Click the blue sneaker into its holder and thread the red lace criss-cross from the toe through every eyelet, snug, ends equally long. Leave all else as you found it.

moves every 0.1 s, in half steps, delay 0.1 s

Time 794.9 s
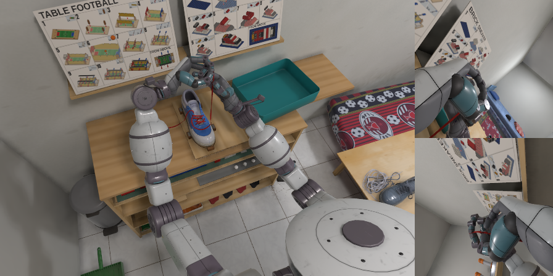C557 R500667418456422456441488580006t524539634i526577636m509555593e609771352 L503657416599505489489517402000t526450634i530436635m508444579e461742318

Ri500495500
Rt500504500i501494500
Ri501494500
Rt500503500i501494500
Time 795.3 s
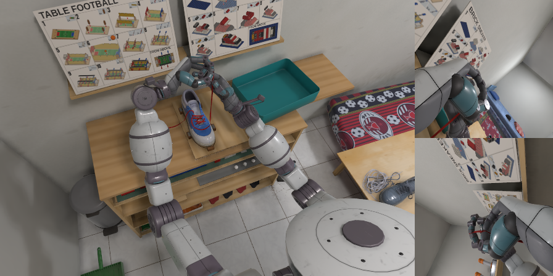C557 R500667418456422456441488580000t524546634i527570636m509555593e609771352 L503657416599505489489517402000t526450634i530436635m508444579e461742318

Rt500504499i500495499
Rt500505500i501495499
Rt500505499i501495498
Rt500505499
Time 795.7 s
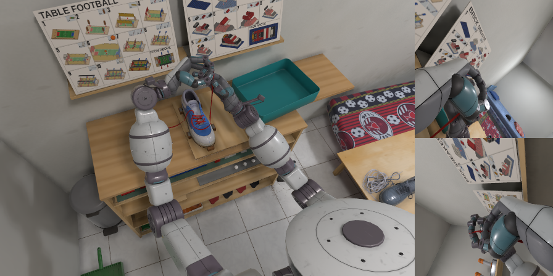C557 R500667418456422456441488580000t524548634i528566636m509555593e609771352 L503657416599505489489517402000t526450634i530436635m508444579e461742318

Rt500502498i500497498m500500499
Rt501504497i501495497m500500497
Rt501506496i501493496m500499496
Rm500500496
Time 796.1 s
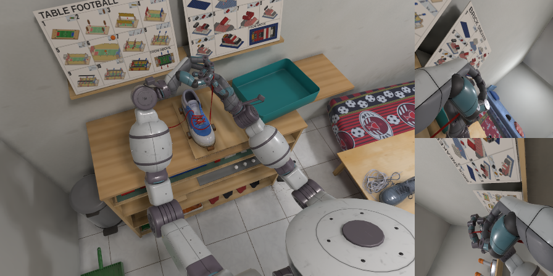C557 R500667418456422456441488580000t524549634i528565636m509555591e609771352 L503657416599505489489517402000t526450634i530436635m508444579e461742318

Rm500500496
Rm500500496
Rm500500496
Rm500500496
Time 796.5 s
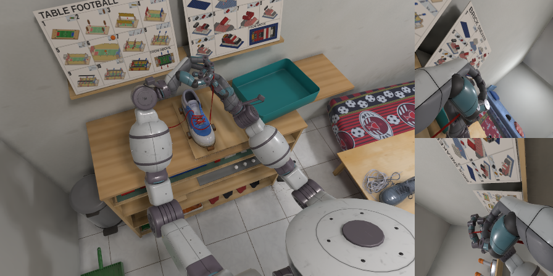C557 R500667418456422456441488580000t524549633i528565635m509554586e609771352 L503657416599505489489517402000t526451634i530436635m508444579e461742318

Rm500500496
Rm500500496
Rm500500496
R504500501m500501497
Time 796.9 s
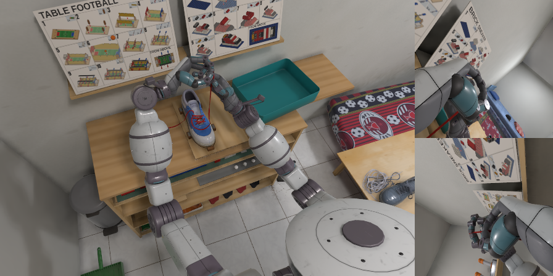C557 R500667418456422456441488580000t524549633i528565635m509555581e609771352 L503657416599505489489517402000t526451634i530436635m508444579e461742318

hold
hold
hold
hold
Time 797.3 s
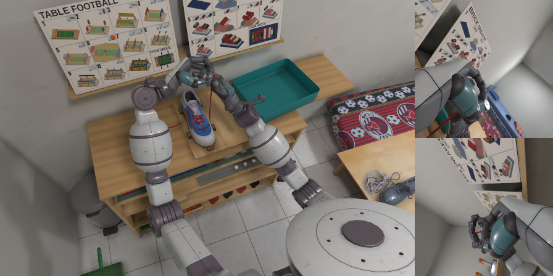C557 R500667418456422456441488580000t524549633i528565635m509556579e609771352 L503657416599505489488517402000t526451634i530436635m508444579e461742318

hold
Rt501507496
Rt501510495i502491495
hold
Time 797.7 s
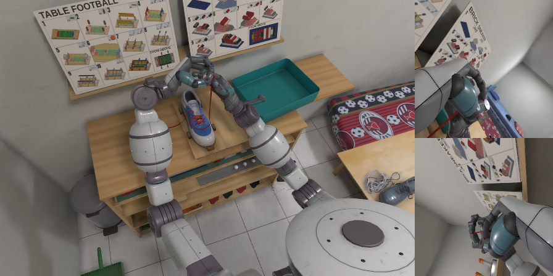C557 R500667418456422456441488580000t524549633i528565635m509556579e609771352 L503657416599505489488517402000t526451634i530436635m508444579e461742318

hold
hold
hold
hold
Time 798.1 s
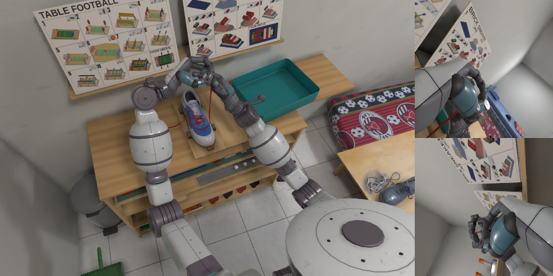C557 R500667418456422456441488580000t524550633i529565635m509556579e609771352 L503657416599505489488517402000t526451634i530436635m508444579e461742318

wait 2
Lt500491495m500500501
Lt499497497i499503497m500501505
Lt498504499i497495499m500502510
Lt498507500i497491500m500501513
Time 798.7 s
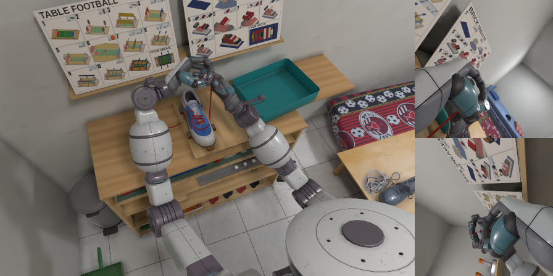C557 R500667418456422456441488580000t524550633i529565635m509556579e609771352 L503657416599505489489517402000t525451633i529435635m508445582e461742318

Li497490501
Li499494501m500500503
Lm500500501
Li500501500
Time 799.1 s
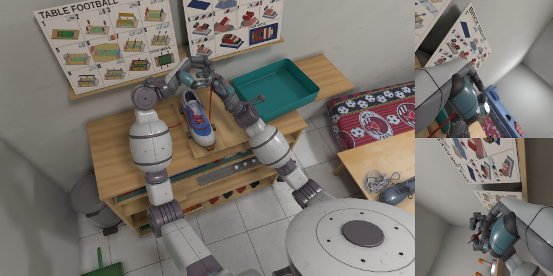C557 R500667418456422456441488580000t524550633i529565635m509556579e609771352 L503657416599505489489517402001t524457633i527426635m508446592e461742318

Li500501500
hold
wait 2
L493498502
L478494503
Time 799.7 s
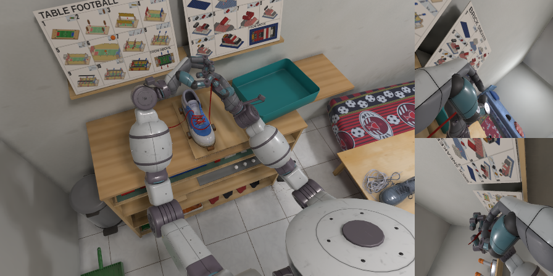C557 R500667418456422456441488580000t524550633i529565635m509556579e609771352 L503657416599505489489517402001t524458634i527426635m509446593e461742318

L464488504
L458480504
L465478502
L480486501
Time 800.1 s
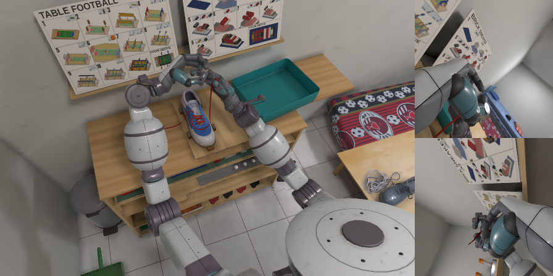C557 R500667418456422456441488580000t524550633i529565635m509556579e609771352 L497655417599505489488517402001t524458634i527426635m509446593e458739319

hold
hold
hold
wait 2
L504500501
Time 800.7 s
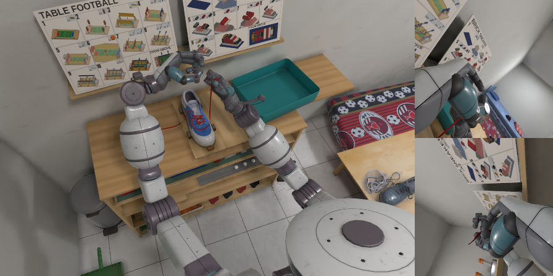C557 R500667418456422456441488580000t524550633i529565635m509556579e609771352 L494653417599505489488517402001t524458634i527426635m509446593e457737319

hold
hold
hold
R514478490507500511500 L468512478496488501500
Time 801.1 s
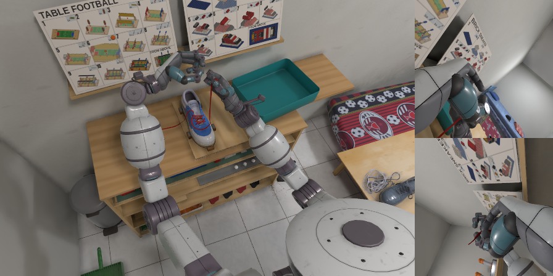C557 R500667418456422456441488580000t524550633i529565635m509556579e609771352 L495653417599505489488517402001t524458634i527426635m509446593e457737319

R528456482514500520500 L435524456489476502500
R530444475517500523500 L416530444484470503500
R530440475517500523500e446496491 L420528446484470503500
R535444479517500525500e445492493 L430534453486470503500
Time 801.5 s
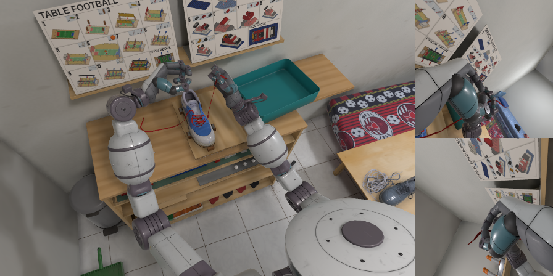C557 R506658414466422448444473578000t524550633i529565635m509556579e601772350 L482658409600506505505509400001t524458634i527426635m509446593e449742308

R536446481516500525500e444488497 L439542463487470506500
R530448481515500522500e448486498 L446550474492476516500
R526452482514498520500e455486501 L454558486498482529500
R517466487e473488503 L465566496501486539500
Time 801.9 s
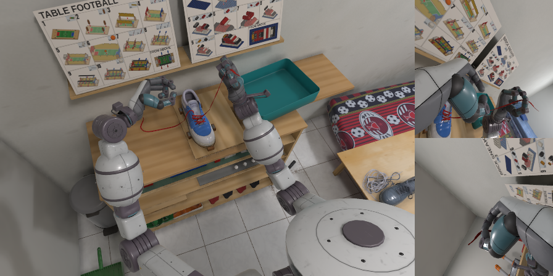C557 R513647409478424439450455574000t524550633i529565635m509556579e591770349 L469667403596515524524503403001t524458634i527426635m509446593e440747291

R510478495502500505500e492494504 L473574503502486543500
R508480496 L478574507502486543500
R506482496 L480578510502486543500
R503490497 L478578509502484543500
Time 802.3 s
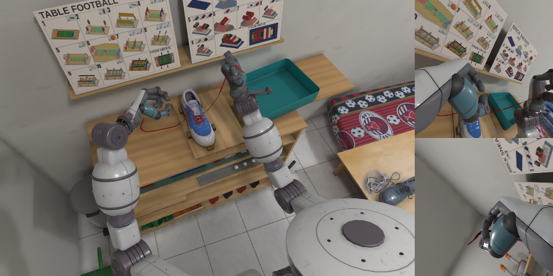C557 R516642408481425437451452573000t524550633i529565635m509556579e588768350 L463684405584542534532513406001t524458634i527426635m509446593e435747282

L480580508502484543500
L480578508502486543500e494514464
R500500500 L482572508503486539500
L489546507501490526500
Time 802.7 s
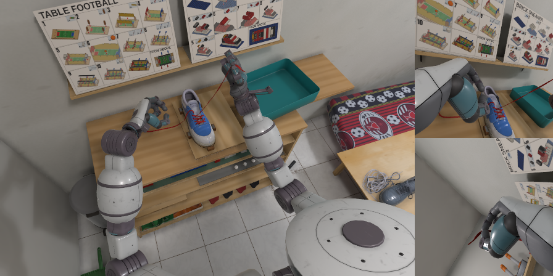C557 R516641408481424437451452573000t524550633i529565635m509556579e588768351 L458701407563565543536525410001t524458634i527426635m509446593e432748274

L497518501
hold
L500500500
hold
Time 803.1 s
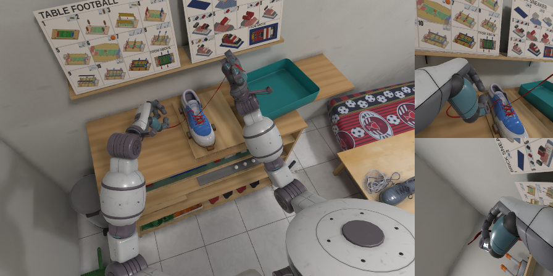C557 R516641408481424437451452573000t524550633i529565635m509556579e588768351 L457706407556569545537528411001t524458634i527426635m509446593e432750271

hold
hold
hold
hold
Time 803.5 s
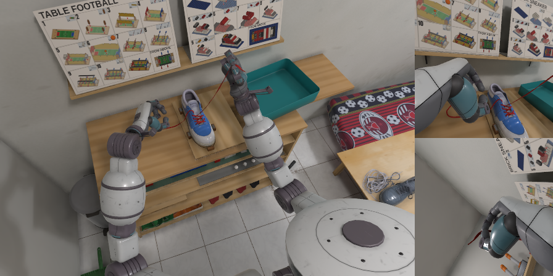C557 R516641408481424437451452573000t524550633i529565635m509556579e588768351 L457705407556569545537528411001t524458634i527426635m509446593e432750271

hold
hold
hold
hold
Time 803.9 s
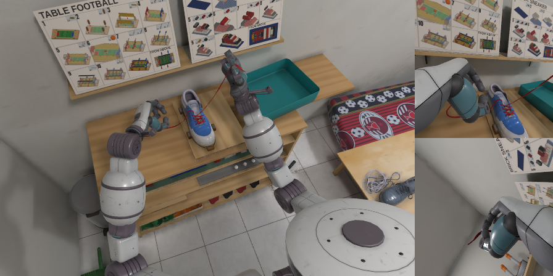C557 R516641408481424437451452573000t524550633i529565635m509556579e588768351 L457705407556569545537528411001t524458634i527426635m509446593e432750271

hold
hold
hold
hold
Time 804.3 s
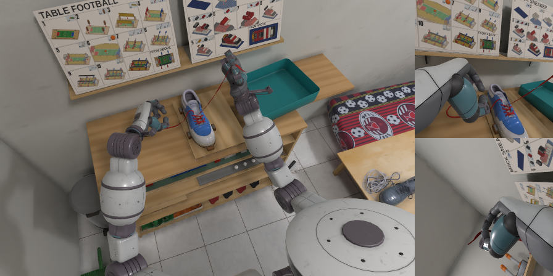C557 R516641408481424437451452573000t524550633i529565635m509556579e588768351 L457705407556569545537528411001t524458634i527426635m509446593e432750271

R514522509503502474500e571504521 L509504505
R527544520504506446500e642500542 L516510510501500503500
R540556529507508434500e675486550 L524512515501498504500
R537552526507508434500e667468549 L524510515502498505500
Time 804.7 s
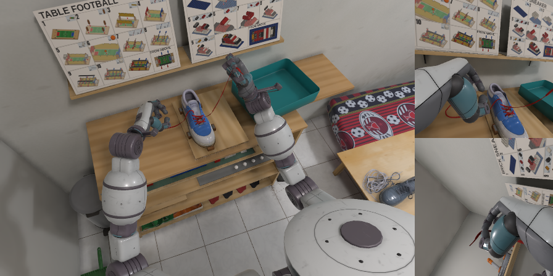C557 R518647410463432437442463573000t524550633i529565635m509556579e601768354 L459707409556569546537529412001t524458634i527426635m509446593e432750272

R530552523507508432500e653456546 L517512512
R524552523507508432500e634446542 L513514511501498503500
R520556526511510434500e631428545 L516512514501498503500
R520558528517512436500e628412546 L520510516502498505500
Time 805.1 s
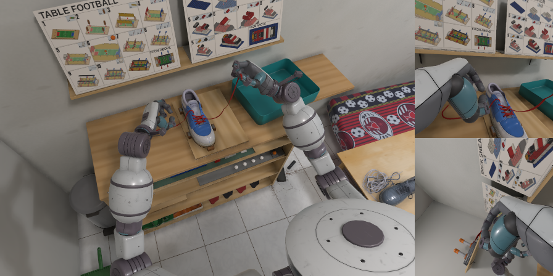C557 R523659415434459437435489575000t524550633i529565636m509556579e632761363 L462709412553570547537530412001t524458634i527426635m509446593e435752274

R516564531526516439500 L521512514
R511566529535518444500 L519510513501498504500
R503570529540518448500 L517512512
R498572529542518449500 L517512512501498503500
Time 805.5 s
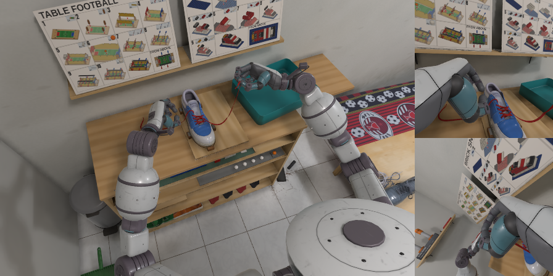C557 R525675421419502441441500581000t524550633i529565636m509556579e654744371 L466712415551571548537532413001t524458634i527426635m509446593e437753276

R496572528542518449500
R492570527542518449500
R487566525540518453500 L500498500
R482560521537518456500 L500500500
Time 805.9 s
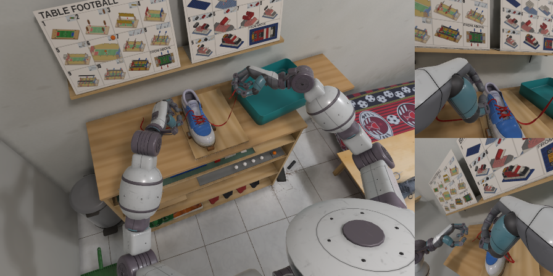C557 R524692428422546459451494587000t524550633i529565636m509556579e663731375 L468713416550571549538533414001t524458634i527426635m509446593e438755277

R478556520534516459500
R474550518533514461500
R470546519532514463500
R466544518534514465500
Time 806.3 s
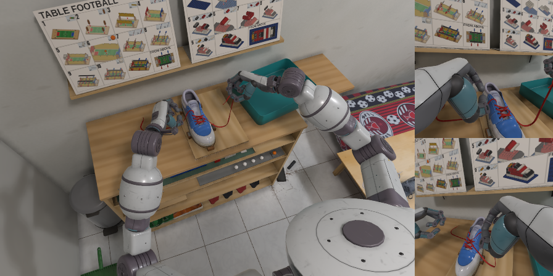C557 R520705433436575481457486589000t524550633i529565636m509556579e661724380 L468713416550571549538533414001t524458634i527426635m509446593e439755277

R467544516534514465500
R467546516532514465500
R465546515532514465500e448486522
R467544514530512468500
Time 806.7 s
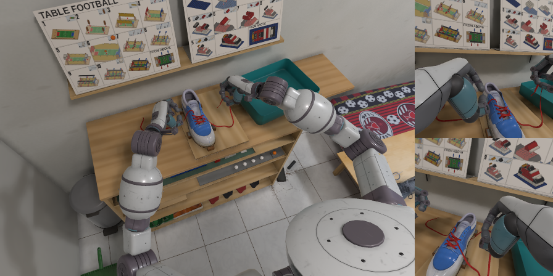C557 R515715438456590506461475589000t524550633i529565636m509556579e652721384 L468713416550571549538533414001t524458634i527426635m509446593e439755277

R480526508520508480500
R491510501
R500500500
hold
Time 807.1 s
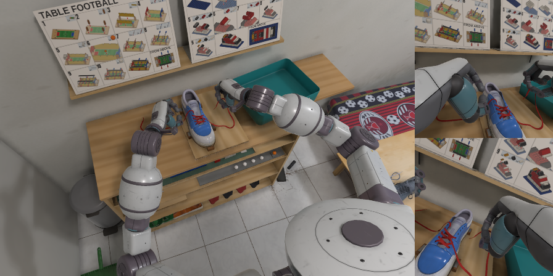C557 R512720440468593518462470587000t524550633i529565636m509556579e645720387 L468713416550571549538533414001t524458634i527426635m509446593e439755277

hold
hold
hold
hold
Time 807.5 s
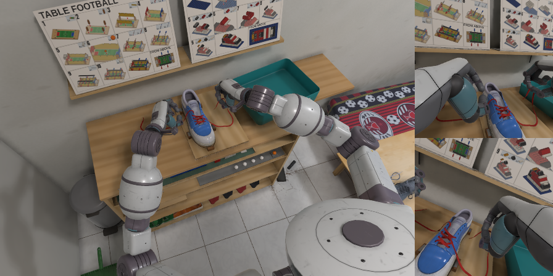C557 R512720440468593518462470587000t524550633i529565636m509556579e645720387 L468713416550571549538533414001t524458634i527426635m509446593e439755277

hold
hold
hold
hold
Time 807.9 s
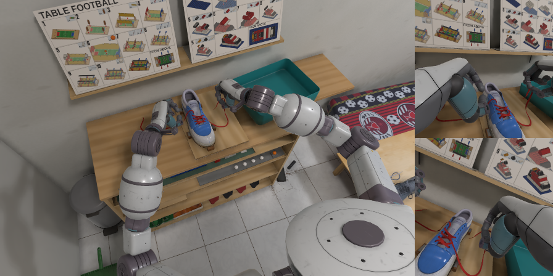C557 R512720440468593518462470587000t524550633i529565636m509556579e645720386 L468713416550571549538533414001t524458634i527426635m509446593e439755277

hold
hold
hold
hold
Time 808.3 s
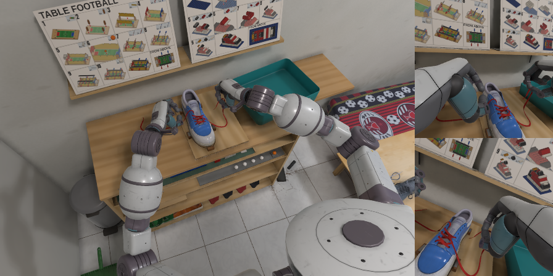C557 R512720440468593518462470587000t524550633i529565636m509556579e645720386 L468713416550571549538533414001t524458634i527426635m509446593e439755277

hold
hold
hold
hold
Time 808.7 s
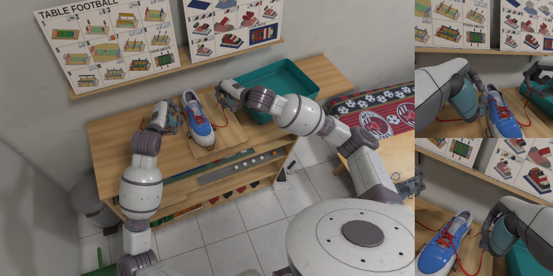C557 R512720440468593518462470587000t524550633i529565636m509556579e645720386 L468713416550571549538533414001t524458634i527426635m509446593e439755277

Lt509496501i500496502m500500503
Lt535481501i496463512m499498524
Lt553461490i502426505m497456558
Lt550444474i505410484m497390547
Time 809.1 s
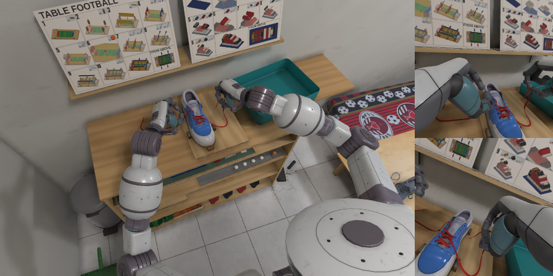C557 R512720440468593518462470587000t524550633i529565636m509556579e645720386 L468713416550571549538533414002t546448636i524405645m508446608e439755277

Lt523438461i511441479m499371506
Lt499449463i510475484
Lt494472476i507491492
Lt493490492i501502503m500496496
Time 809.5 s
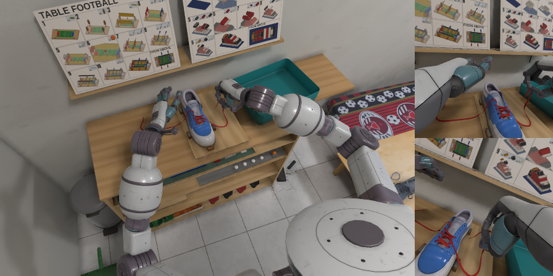C557 R512720440468593518462470587000t524550633i529565636m509556579e645720386 L468713416550571549538533414035t583379595i535331627m506316631e439755277

Lt496512509i492532523m499531520
Lt488530518i489575534m500596519
Lt475547515i492598522m502623474
Lt460554500i497578505m503593448
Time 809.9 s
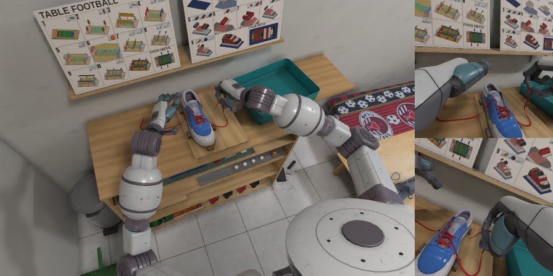C557 R512720440468593518462470587000t524550633i529565636m509556579e645720386 L468713416550571549538533413000t571394606i527377655m506380654e439755277

Lt466540494i500542496m503538451
Lt478526493m501507480
Lt488509494i501505499m500503491
Lt495502497m500500494
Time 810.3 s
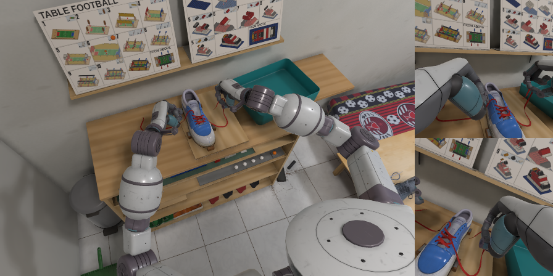C557 R512720440468593518462470587000t524550633i529565636m509556579e645720386 L468713416550571549538533414000t533444603i525435655m508445598e439755277

R497506508506496513500 L511508517503502516500t498501498i500503499
R494514517514490533500 L529518538505504538500i500503499
R493524519517488540500 L541526553507504551500
R492528516517488540500 L544528556508504556500
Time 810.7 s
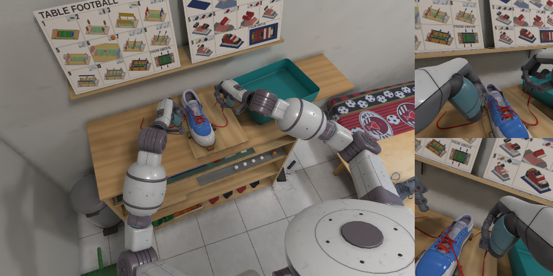C557 R510721443455586522463459584000t524550633i529565636m509556579e649725384 L471716421538578550530541414000t530446600i526440654m508445593e439753280

R485528507514490531500 L539528550506504549500
R480530501509494522500e506546472 L534528542505502538500
R477530498507496517500 L524528534504500525500
R479530499507496515500 L520528528
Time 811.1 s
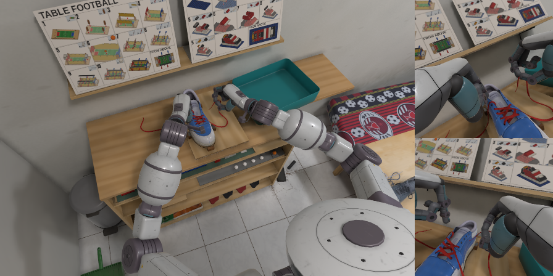C557 R506726444438574526468446577000t524550633i529565636m509556579e653736377 L478722431513584553513551415000t530446600i526440654m508445593e442751288

R485522499 L515526524
R494510500 L513528522
R498500499501500503500 L513526522
L513526522
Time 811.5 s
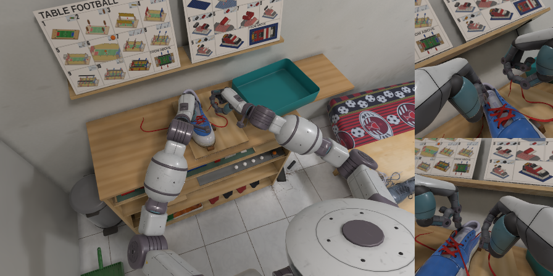C557 R503730444434570527469442575000t524550633i529565636m509556579e652742373 L481728437511584553512552415000t530446600i526440654m508445593e446753291

L509518516
hold
R500500500
L501500498
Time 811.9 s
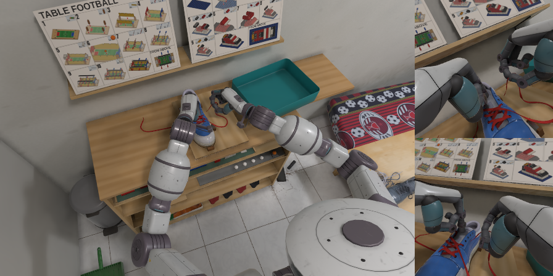C557 R503730444433569527470441575000t524550633i529565636m509556579e652743373 L483731439511584553512552416000t530446600i526440654m508445593e448755293

hold
hold
hold
R494502498497510501500 L499508502
R489506496497520503500 L496516505
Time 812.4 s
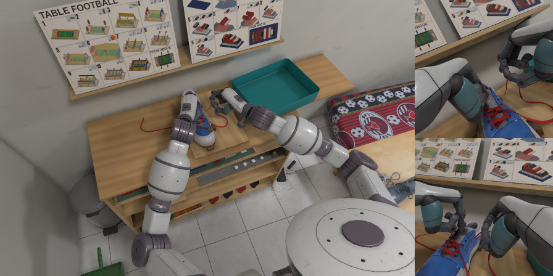C557 R503730444433569527470441575000t524550633i529565636m509556579e652743373 L483731439511584553512552416000t530446600i526440654m508445593e448755292

R486508493497524503500 L496520505
R489508496499522504500 L496520505
R492504497499516502500 L498520506
L498518506
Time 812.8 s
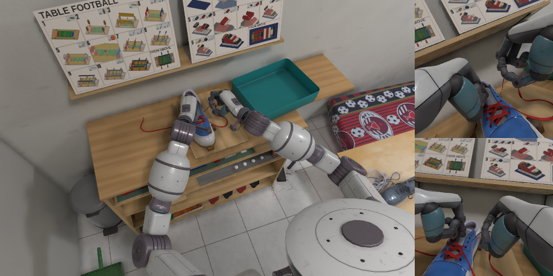C557 R501731444436568535482443580000t524550633i529565636m509556579e643751369 L482734440511584553512552416000t530446600i526440654m508445593e449756292

L499510504
hold
hold
hold
